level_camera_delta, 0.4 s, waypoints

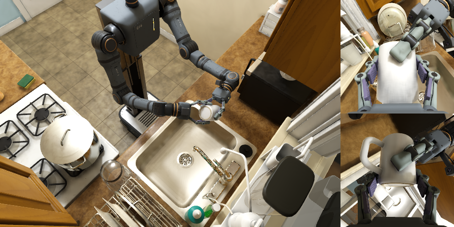R 186 921 486, 99 17 -1, 10 -55 83, 75. L 191 931 489, -59 9 -80, -73 38 57, 75. Camera 2156, 1 89 46, 100 -1 0

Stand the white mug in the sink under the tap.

R499500500500500500531 L500499500499499499490
